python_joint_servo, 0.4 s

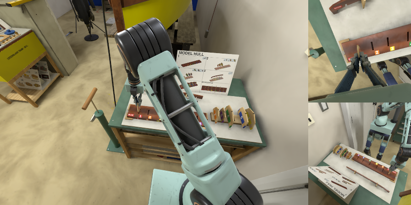R joints -46 49 -16 88 17 45 24, 484 323 125, 0 0 -100, 0 -100 0, 5. Torso joints 423. Base. Head 9 52. Camera -5 147 772, 61 10 -78, 15 -99 0
arm.servo_j([-0.808, 0.855, -0.277, 1.538, 0.292, 0.791, 0.411])
arm.gripper.move(0.005)
torso.move(0.423)
base.move(0.000, 0.000, 0.000)
head.move(0.154, 0.900)

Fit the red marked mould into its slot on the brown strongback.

arm.servo_j([-0.805, 0.857, -0.272, 1.546, 0.296, 0.776, 0.406])
arm.gripper.move(0.000)
head.move(0.154, 0.898)
